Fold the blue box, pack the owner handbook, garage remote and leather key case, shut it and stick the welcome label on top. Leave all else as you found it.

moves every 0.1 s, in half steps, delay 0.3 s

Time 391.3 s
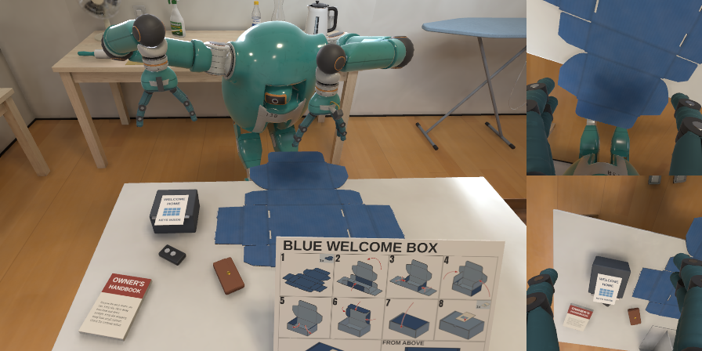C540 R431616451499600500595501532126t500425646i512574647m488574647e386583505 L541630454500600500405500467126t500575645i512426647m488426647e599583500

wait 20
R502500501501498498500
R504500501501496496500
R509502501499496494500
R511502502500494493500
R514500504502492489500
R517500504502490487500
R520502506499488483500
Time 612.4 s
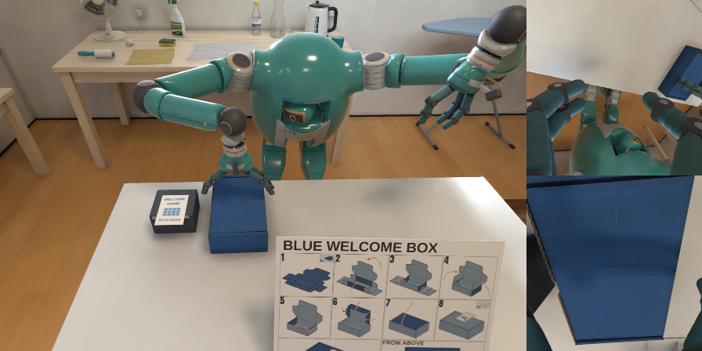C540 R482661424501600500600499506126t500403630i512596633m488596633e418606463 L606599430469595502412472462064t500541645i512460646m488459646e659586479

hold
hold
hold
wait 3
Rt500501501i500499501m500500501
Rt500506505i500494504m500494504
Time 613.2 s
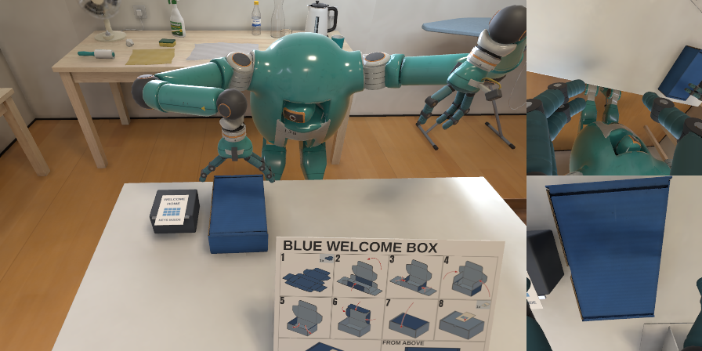C540 R482649424500600500600500506126t500403630i512596633m488596633e419601463 L606599430469595502412472462064t500541645i512460646m488459646e659586480

Rt500513511i500486510m500486510
Rt500518513i500481512m500481512
Rt500516510i500484510m500484510
hold
Ri500495502
hold
Rm500499500
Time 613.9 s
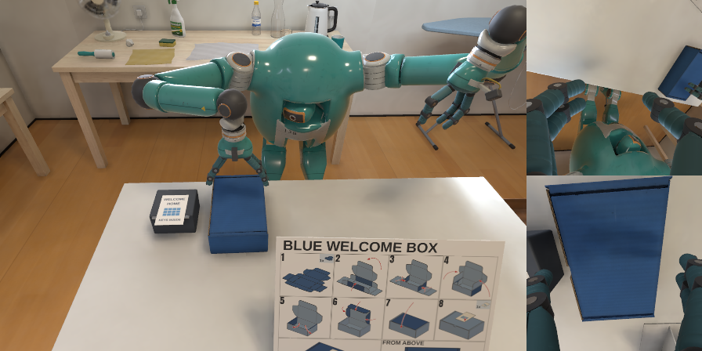C540 R482649424500600500600500506126t500422644i512577645m488577645e419601463 L606599430469595502412472462064t500541645i512460646m488459646e659586480

R497480501502504497500t500509500i500492500m500491500 Lt500492500i500508500m500508500
R487442501504512491500t500512500i500488500m500488500 Lt500488500i500512500m500512500
R480416501504516486500t500511500i500489500m500489500 Lt500488500i500512500m500512500
R477408502505518484500t500508499i500489499m500490499e484464525 Lt500488500i500512500m500512500
R477408502506520483500t500507500i500489500m500489500e488464523 Lt500488500i500512500m500512500
R478408500505520484500t500506500i500489500m500489500e489470521 Lt500489500i500512500m500512500
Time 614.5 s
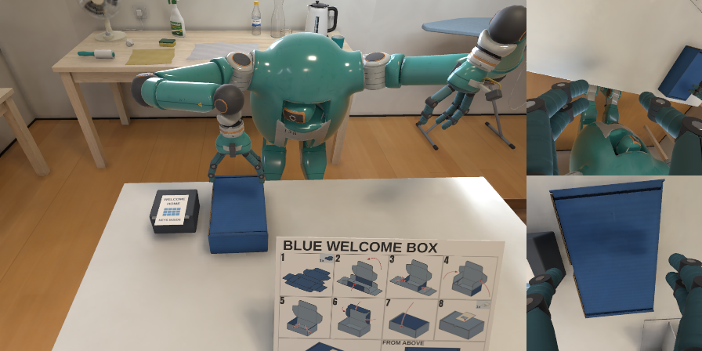C540 R481646424502600501600498504121t500430646i512569647m488569647e418599464 L606599430469595502412472462057t500537645i512464646m488463646e659586480

R478410500505518484500t500506500i500488500m500488500e496472514 Lt500488500i500512500m500512500
R478408500505518484500t500507500i500488500m500489500 Lt500497499i500502499m500502499
R477410502505520484500t500508500i500488500m500489500 Lt500487495i500510496m500510496
R477410502505520484500t500508500i500488500m500488500 Lt500499500i500501500m500501500
R483432501506514487500t500509500i500488500m500488500 Lt500490497i500509498m500509498
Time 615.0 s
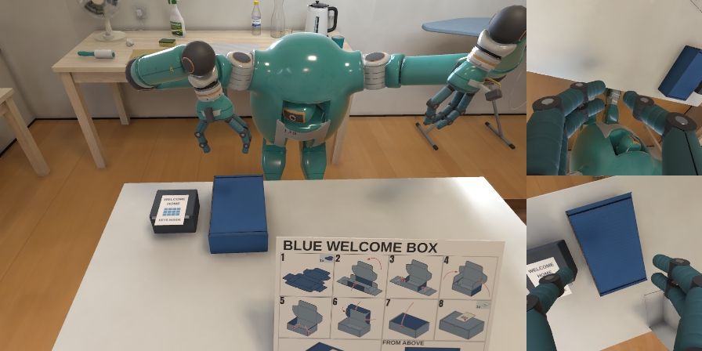C540 R475618424519598504597482484088t500444646i512549647m488549647e415590470 L606599430469595502412472462016t500517645i512484647m488483647e659586480

R494468501t500509500i500488500m500488500 Lt500483492i500514495m500514495
R500494500t500509500i500495500m500494500 Lt500502501i500498501m500498501
Rt500511500i500495500m500494500 Lt500498500i500502500m500502500
Rt500512500i500496500m500496500 Lt500509505i500495503m500495503
Rt500505500i500499500m500498500
